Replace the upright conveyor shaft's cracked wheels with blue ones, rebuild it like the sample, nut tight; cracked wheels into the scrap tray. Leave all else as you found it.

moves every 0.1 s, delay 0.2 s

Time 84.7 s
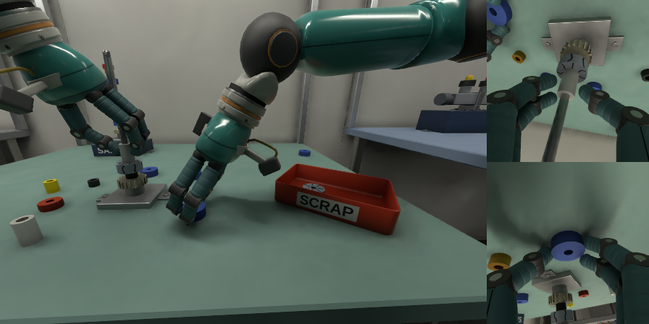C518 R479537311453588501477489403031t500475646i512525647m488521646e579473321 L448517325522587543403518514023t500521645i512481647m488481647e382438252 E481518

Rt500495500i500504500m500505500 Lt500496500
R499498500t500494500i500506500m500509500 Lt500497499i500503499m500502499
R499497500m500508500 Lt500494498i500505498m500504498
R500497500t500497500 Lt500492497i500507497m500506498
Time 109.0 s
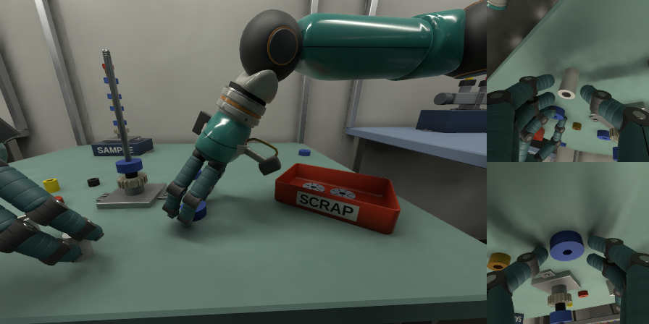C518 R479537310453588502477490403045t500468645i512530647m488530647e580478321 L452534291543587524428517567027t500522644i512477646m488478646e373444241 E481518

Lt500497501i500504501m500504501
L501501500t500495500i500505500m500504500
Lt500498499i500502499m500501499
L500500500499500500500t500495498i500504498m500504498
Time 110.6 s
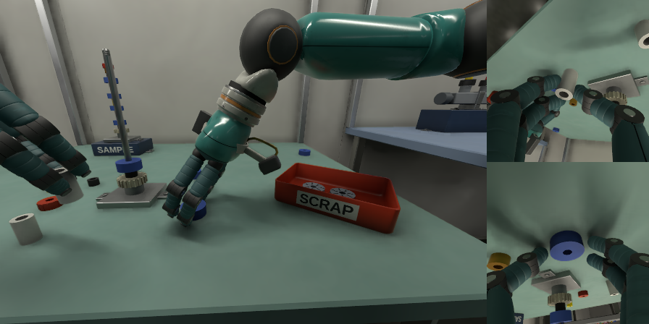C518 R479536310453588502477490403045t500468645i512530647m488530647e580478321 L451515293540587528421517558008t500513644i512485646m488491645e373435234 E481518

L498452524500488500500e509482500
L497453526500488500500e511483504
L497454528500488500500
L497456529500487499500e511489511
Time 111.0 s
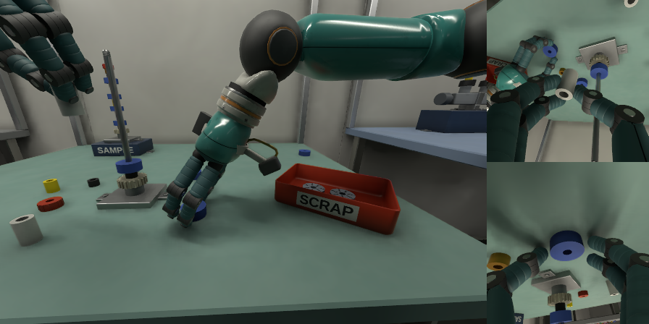C518 R479537310453588502477490403045t500468645i512530647m488530647e580478321 L450493303534587535411517543008t500513644i512485646m488491645e376427232 E481518

L497460529500488500500e512492514
L496466529500490500500e514490514
L497477526500492500500
L497489522500493500500
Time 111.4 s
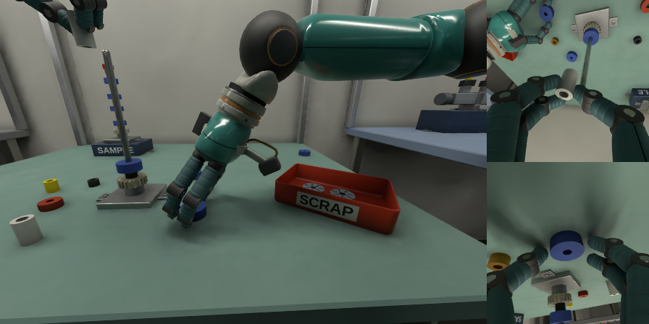C518 R479537310453588502477490403045t500468645i512530647m488530647e580478321 L449474315527587541405517525008t500513644i512485646m488491645e381422236 E481518

L498503514500495500500
L499513506500497500500
L499511502
L500504500501500500500
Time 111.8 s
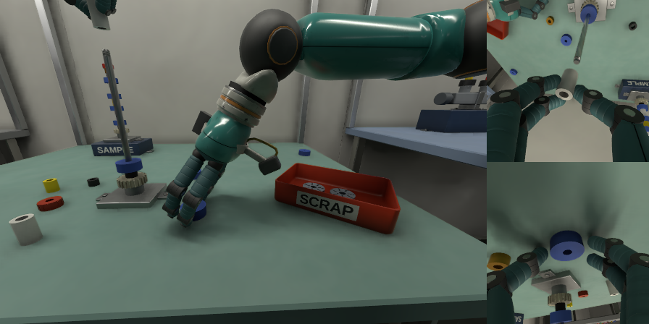C518 R479537310453588502477490403045t500468645i512530647m488530647e580478321 L448469325522588543403517515008t500513644i512485646m488491645e386419241 E481518

hold
L500500500
L499500501499500500500
L498503502496500498500
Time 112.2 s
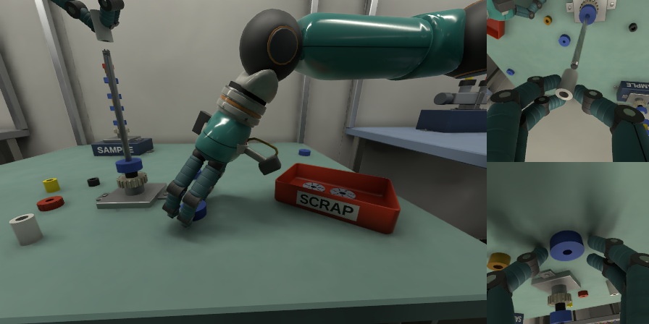C518 R479537310453588502477490403045t500468645i512530647m488530647e580478321 L448471325522587544403517514008t500513644i512485646m488491645e385420242 E481518

L498506502492500497500
L499507502494500498500
L500506501
L499506500
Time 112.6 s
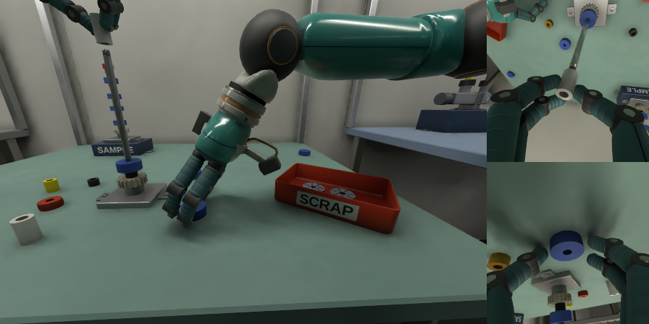C518 R479537310453588502477490403045t500468645i512530647m488530647e580478321 L447473325524589538403520513008t500513644i512485646m488491645e386421244 E481518

L499508500
L500514500
L500520500t500494498i500510496
L500530500
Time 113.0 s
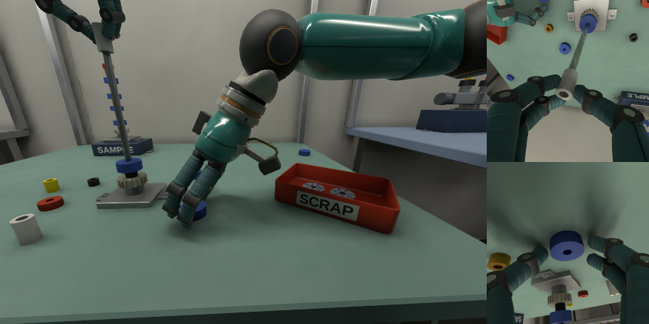C518 R479537310453588502477490403045t500468645i512530647m488530647e580478321 L447476325524590537403521513008t500513644i512485646m488491645e386422244 E481518

L500540501
L500544501e498511508
L500544500e499510508
L500543500m500499500
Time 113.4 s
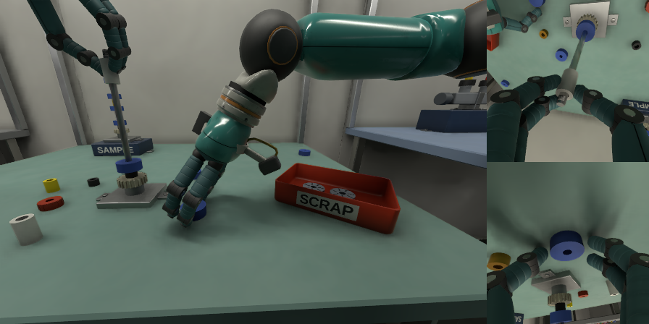C518 R479537310453588502477490403045t500468645i512530647m488530647e580478321 L447488325524590537403521513008t500513645i512485646m488491645e384426246 E481518

L500543500
L500537501
L500529500500499500500
L499520500i500509497m500502499
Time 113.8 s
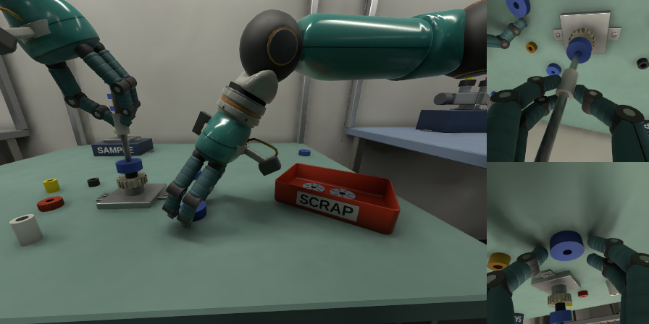C518 R479537310453588502477490403045t500468645i512530647m488530647e580478321 L447508325525590537403521513008t500513645i512485646m488490645e384431251 E481518

L500512501
L500505501
hold
hold
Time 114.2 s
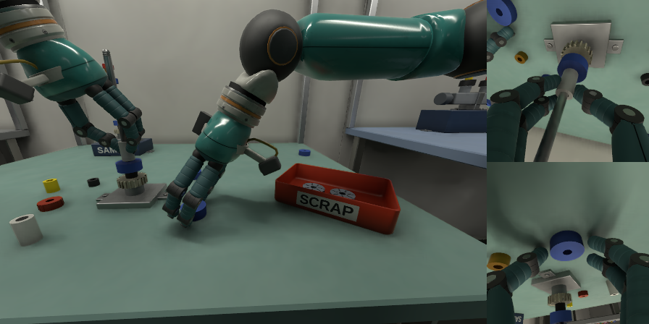C518 R479537310453588502477490403045t500468645i512530647m488530647e580478321 L447517325524590537403521512008t500513645i512485646m488490645e384435253 E481518

R500501500t500505500i500494500m500494500 Lt500497499i500505498m500501500
Lt500501500i500501500m500500501
Rt500505500 Lt500502500i500499500m500498500
Rt500505500i500496500m500496500 L499499499t500503500i500497500m500497500
Rt500503499i500497499m500497499 L498496493t500504500i500496500m500495500
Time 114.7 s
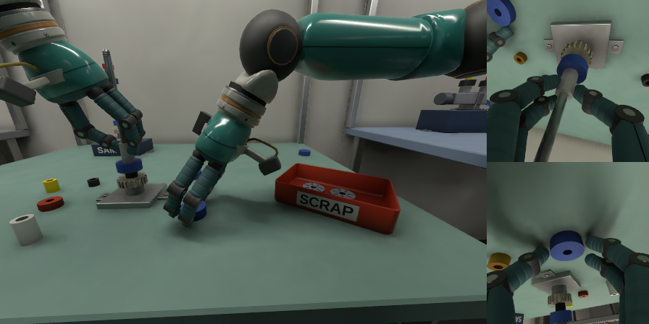C518 R479537310453588502477490403039t500471646i512527647m488526647e580478321 L447517325524590537403521512009t500513645i512484646m488490645e384435253 E481518

Rt500506498i500494498m500495498 L497493485t500507500i500493500m500492501
Rt500509498i500491498m500493498 L495489475t500507501i500496500m500491501e490491479
Rt500508498 L492486469m500494500e488490473
Rt500506499i500493499 L491487473500501500500
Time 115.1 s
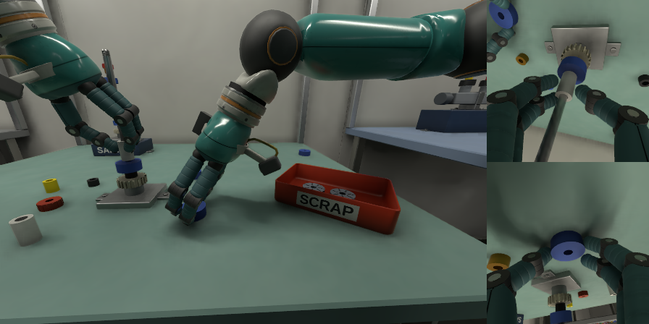C518 R479537310453588501477490403032t500475645i512525646m488522646e580478321 L447516322525590537403521513020t500518645i512480647m488482646e382434251 E481518

R500499501t500506498i500492498 L489490482500502500500m500498500
R500492501t500504499i500494499m500501500 L479495496500504500500t500501500
R499482500 L467499507501506500500m500501500
R498469500 L459503516502507501500
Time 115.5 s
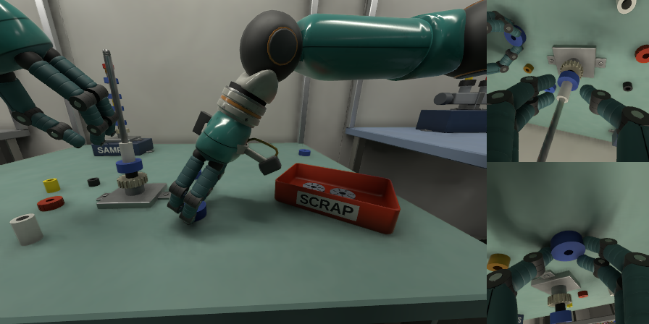C518 R479537310453588501477489403028t500476645i512524647m488518645e580478321 L443510311525589537403521514028t500523646i512478647m488477646e377432240 E481518

R497459501i500492498m500499500 L455506522502508501500
R494454502t500502500i500494499m500500501e495472503 L455510525503508501500
R491453504 L455513526503508501500
R488452506i500495499 L457517525503509501500
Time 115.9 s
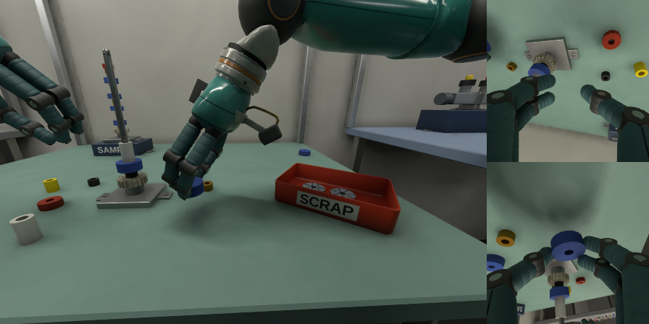C518 R478524311453588502477490403028t500476645i512524647m488519645e579472321 L426511317528589536405520524029t500524646i512478647m488477646e372437234 E481518

R485454506i500496499m500501500 L461521523503508501500
R483454507 L470525519503507501500
R481454508 L480526513502506501500
R479456509e477479502 L490522507502504501500
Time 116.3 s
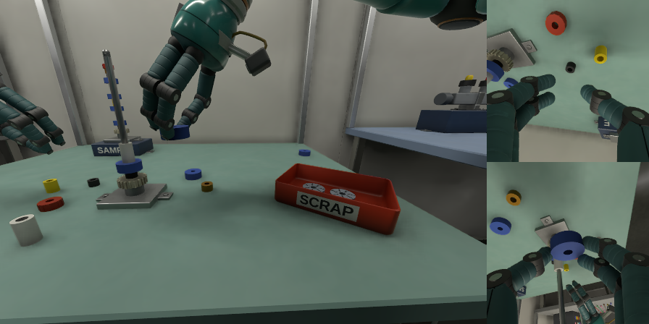C518 R473504313453588502477490403029t500475646i512524647m488519646e574461323 L408519328532588535409519536029t500524646i512478647m488477646e371445237 E481518

R477457510e474477500 L496516502e501506504
R476459511t500502499i500497499e472479500 L500508500e501499502
R474459511500500501500e470481499
R474466511e471483497 L500501500e501498500
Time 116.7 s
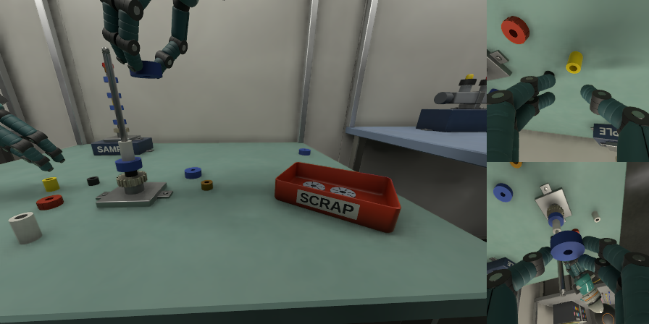C518 R464484317454589501477490403030t500475646i512524647m488519646e563451324 L402528331534587535411518542029t500524646i512478647m488478646e371451240 E481518

R475474511t500503499i500496499 Le500501500
R478486510
R482494508t500504499m500499500
R490508505
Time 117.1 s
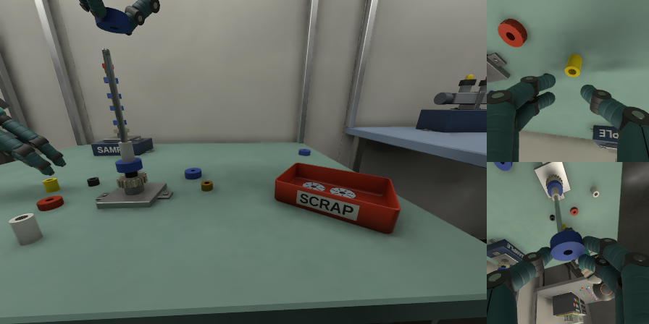C518 R453469322453588501477489403030t500475645i512524647m488519646e550444322 L402529331534587535411518542029t500524646i512478647m488478646e371450241 E481518

R496513503
R499510501i500495499
hold
hold
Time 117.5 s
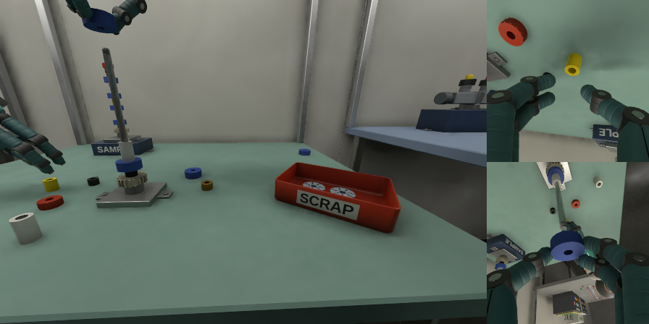C518 R448470324453588501477489403029t500475645i512524647m488519646e546444322 L402528331534587535411517542029t500524646i512478647m488478646e371450241 E481518

hold
R501507500499500501500 L500504499
R501512501499500502500t500503500i500496499 L499508499
R501511501499500502500 L499513499
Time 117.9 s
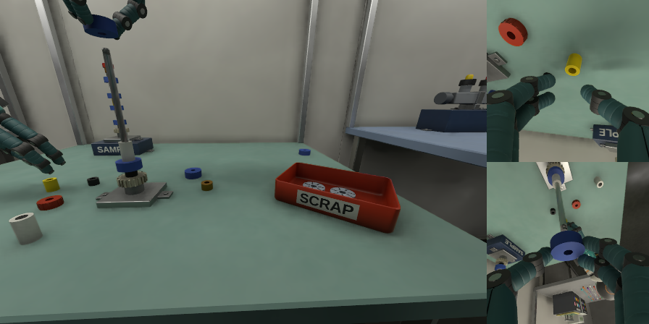C518 R448471324453588501477489403029t500475645i512524647m488519646e546445322 L402528331534587535411517542029t500524646i512478647m488478646e371450241 E481518

R500507500 L499515500
R500506500t500503499 L500513500
R500508500 L500509500
R500514500
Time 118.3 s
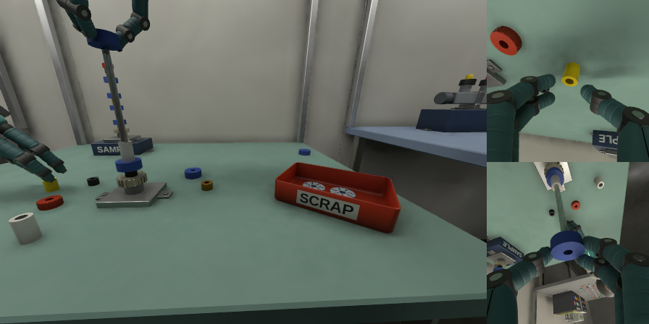C518 R448475324451587500478488403029t500475646i512524647m488519646e548448323 L402533331534587535411517542029t500524646i512478647m488478646e371452241 E481518

R500522500m500501500
R500532500t500502499e505515503
R500540500e506518503
R500544500t500503499e506522503
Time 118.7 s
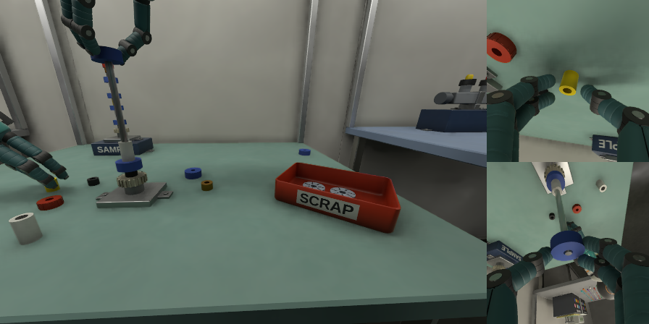C518 R448482324451587500478488403029t500475645i512524647m488519646e549452324 L402536331534587535411517542029t500524646i512478647m488478646e371453242 E481518

R500543500e504521502
R500539500m500499500
R500530500
R500522500 L500501500
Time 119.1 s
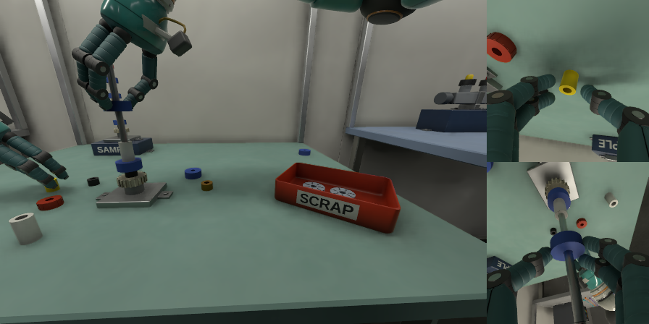C518 R448500324451587500478487403030t500475645i512524647m488520646e551461325 L402536331534587535411517542029t500524646i512478647m488478646e371454242 E481518

R500513500
R500506500
hold
Rt500504499i500495499
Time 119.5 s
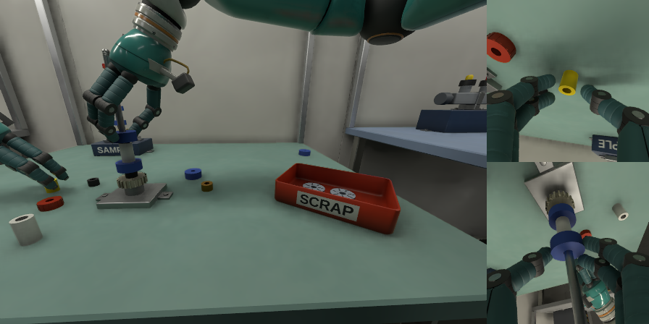C518 R448511324451587500478487403030t500475645i512524647m488519646e551466325 L402536331534587535411517542029t500524646i512478647m488478646e371454242 E481518

Rt500505499m500499500
Rt500504499i500496499 Lt500495500i500504500m500503500
Rt500501500i500498500 L500501500i500505500m500504500
R500500500t500499500i500501500m500501500 L501502500t500495500m500504500
Rt500497500i500502500m500503500 Lt500495500i500505500m500504500
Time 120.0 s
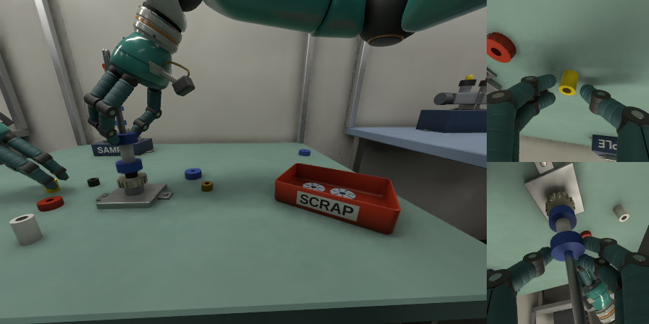C518 R448511324451587500478487403029t500475645i512524647m488519646e551466326 L402536331534587535411517542025t500522646i512479647m488479646e371454242 E481518

R501499500t500496500i500504500m500504500 L500501500t500496500i500504500m500504500
R508496499t500495500i500505500m500505500 Lm500504500
R517491497t500494500i500507500m500510500 Lt500498499m500501500
R528486495m500509500 Lt500495498i500504499m500502499
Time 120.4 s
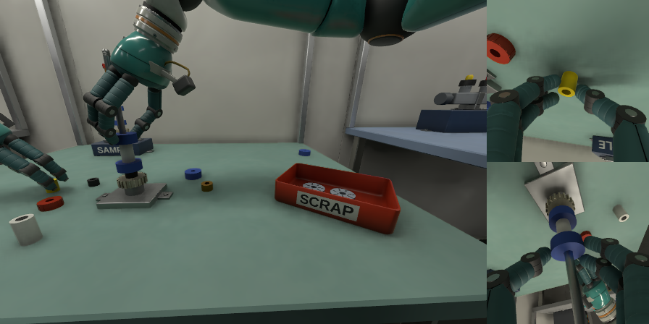C518 R448511324451587500478488403035t500472645i512527647m488522646e551466325 L402537331534587535411517542015t500516646i512484647m488483646e371454242 E481518

R536482495m500507500 Lt500492497i500506498m500504499
R539485501e538487495 Lt500492497i500507497m500504498
R539490510500501499500e539490493 L500499500i500508497m500504498
R542495520500502499500i500500499m500501500 L500491500i500509497m500503499
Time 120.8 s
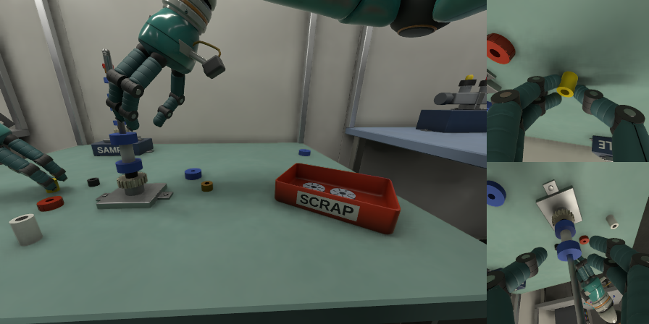C518 R461504322451587500478488403047t500467645i512533647m488531646e562464325 L402537331534587535411517542011t500513645i512485647m488486646e371454242 E481518

R544500527500502499500 L501482500
R544501532500502500500 L505469499500498500500
R543503534500503500500 L510460498500497500500
R541504535500503499500 L517455497500496500500
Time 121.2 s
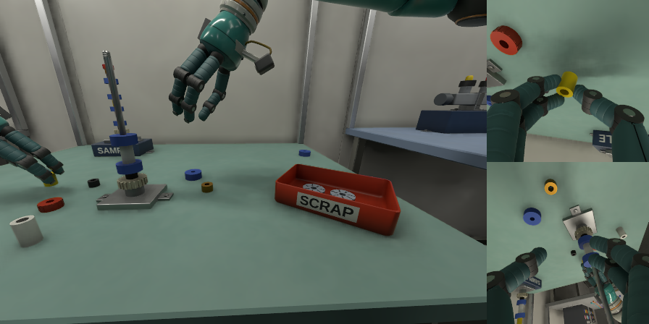C518 R480503332451587502475488404048t500467645i512532646m488532646e580462321 L403532331534587535411517542009t500513645i512485647m488489645e371452241 E481518

R541505537500503499500e524498488 L522455496499495500500
R541506537e522498488 L525456496499495500500
R540507537500502500500e519501489 L527457496500495499500
R539507537501503500500e513500492 L528457497500495499500
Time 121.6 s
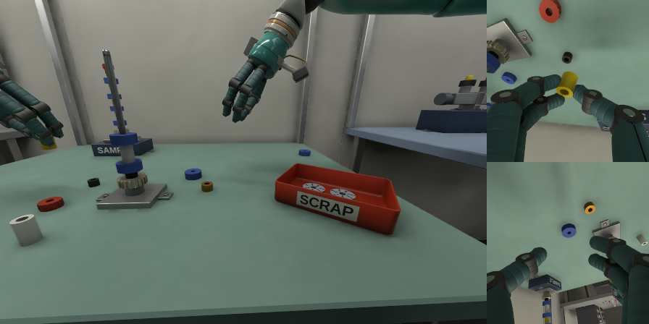C518 R498505347452588504471488405048t500467645i512533646m488532646e593461315 L410512330530588537408517535009t500513645i512485647m488489645e371443237 E481518

R539509537501503499500 L529459496499495500500
R538509537500503499500 L530459496500495500500
R538510537500503499500 L532460495500495499500
R538511537 L533461495499495499500e514477504
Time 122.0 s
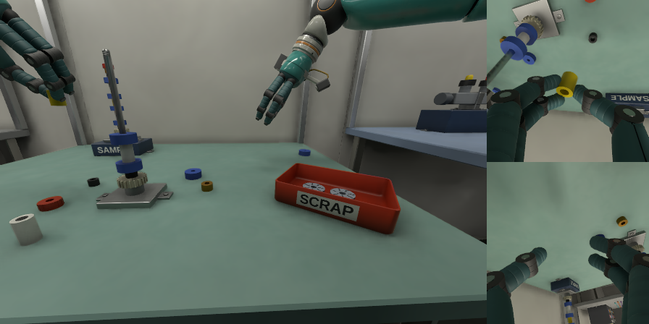C518 R515508363452588506467488406048t500467645i512533646m488532646e600462311 L422493328527587540405517528009t500513645i512485647m488489645e374434236 E481518

R538512537501502500500 L533462496499495500500
R537513538501503500500 L533466496500495500500
R537515538500503499500 L531472496500495500500
R535517536500503499500e484507509 L526482496
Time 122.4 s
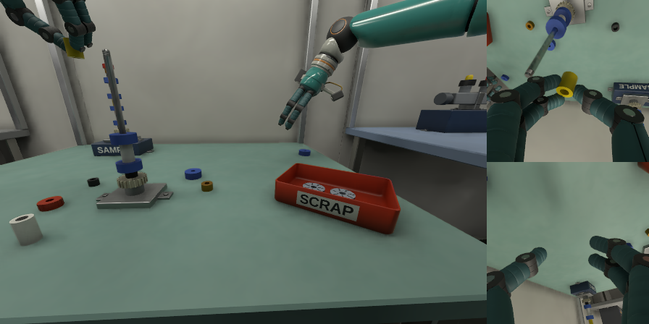C518 R532513380453588507464489407048t500467645i512533646m488532646e600465312 L436476326524587542404517520009t500513645i512485647m488489645e380425238 E481518

R534518535501503499500 L521492497500498500500e507497509
R529520530501503499500 L513504498500498499500
R521522523 L505512500
R512521514 L501510500
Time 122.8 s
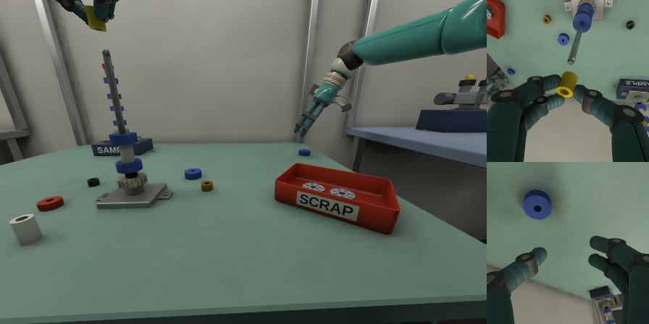C518 R547520395453588509461489409048t500467645i512533646m488532646e592469316 L447470325522587544403517515009t500513645i512485647m488489645e385419241 E481518

R505517506501501499500 L500504500500500500500
R502510501
R500503500500501500500
hold
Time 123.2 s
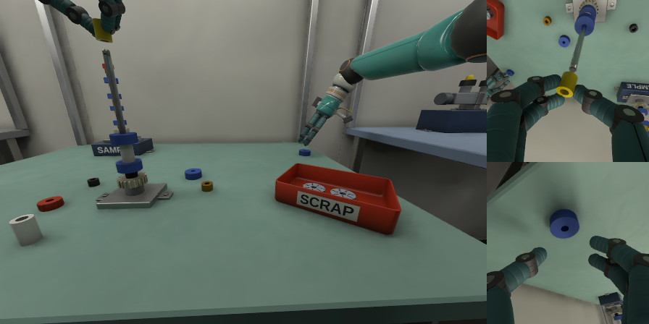C518 R552529400454588510459489409048t500467645i512533646m488532646e584473319 L448473325522587544403518515009t500513645i512485647m488489645e385421242 E481518

hold
R500503499 L498503501498500497500
R501508499 L497505502496500495500
R501514499 L498506502497500496500
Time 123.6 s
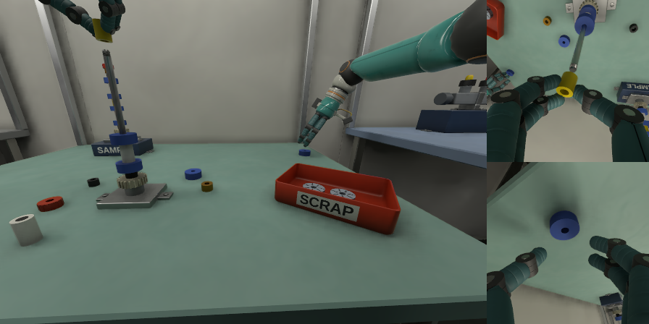C518 R552529400454588510459489409048t500467645i512533646m488532646e584474319 L448473325523587543403518515009t500513645i512485647m488489645e385421242 E481518

R500517500 L499506500t500495498i500510496m500502499
R500515500 L500507500
R500511500 L500509500
R500506500 L500513500
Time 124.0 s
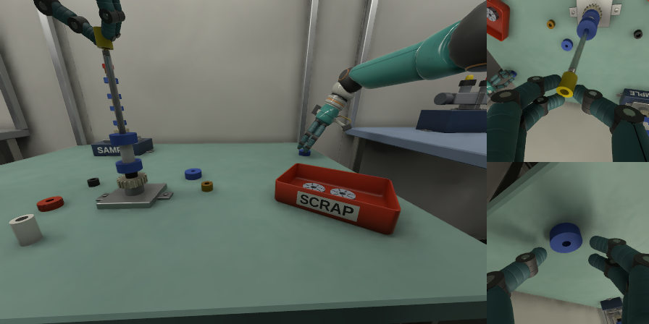C518 R552535400454588510459489409048t500467645i512533646m488532646e584476319 L447476325527587540404523514009t500513645i512485646m488489644e384423242 E481518

L500519500
L500528500
L500536500500499500500
L499540500
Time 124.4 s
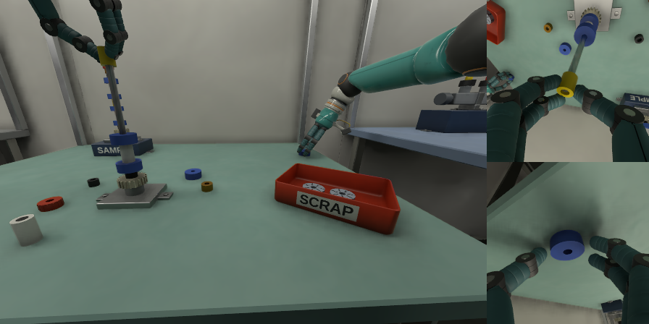C518 R552537400454588511459489409048t500467645i512533646m488532646e584478319 L447483325527588540404523514009t500513645i512485646m488490644e383425243 E481518

L500539500
Rt500499501 L500534501e500508507
L500527501
L500519500
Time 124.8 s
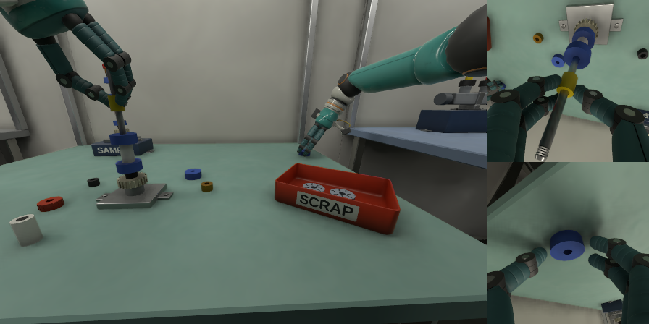C518 R552537400454588511459489409048t500467645i512533646m488532646e584478319 L447499325527588540404523513009t500513645i512485646m488490644e382430246 E481518

L499512500
hold
L500502501
hold
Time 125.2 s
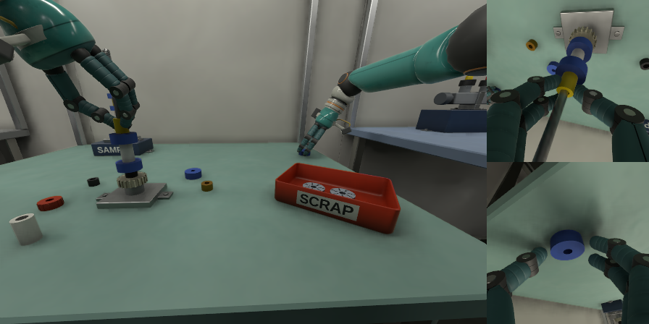C518 R552537400454588511459489409048t500467646i512533646m488532646e584478319 L447506325527587540404523513009t500513645i512485646m488490644e382432248 E481518

hold
Rt500504500i500497501m500496501 Lt500496499i500507498
Rt500506500i500490501 L500499501t500499500i500503499m500501500
Rm500495500 Lt500501500i500499500m500499500
Rt500506500i500495500m500494500 L499500499t500502500i500498500m500497500
Rt500502499m500498499 L498497493t500503500i500497500m500496500
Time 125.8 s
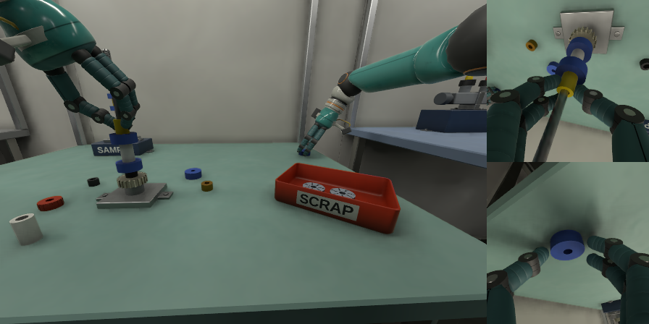C518 R552537400454588511459489409041t500470646i512528647m488529647e584478319 L447506325527588540404523513009t500514645i512485646m488490644e382432249 E481518

Rt500506499i500496499m500496499 L497493485t500504500i500496500m500495501
Rt500509497i500493498m500494498 L495488476t500507500i500495500m500491501
Ri500492498m500494499 L492485468m500492501
Rt500504499i500494499m500497500 L490488466t500505500
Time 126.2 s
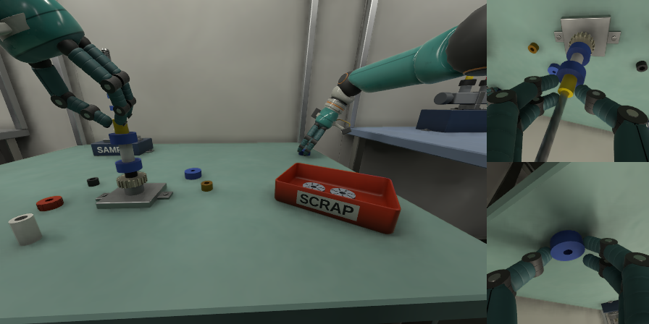C518 R552537400454588510459489409033t500475645i512524647m488525646e584478319 L446504321527588540404523513018t500517645i512481647m488483645e380431246 E481518

R500499500t500502500i500495499m500501501 L488496468500500501500m500497501
R500491500 L482510471500500502500e487504470
R499480499 L477524473501500502500
R494471495t500504499i500494499m500499500 L477534478501500502500
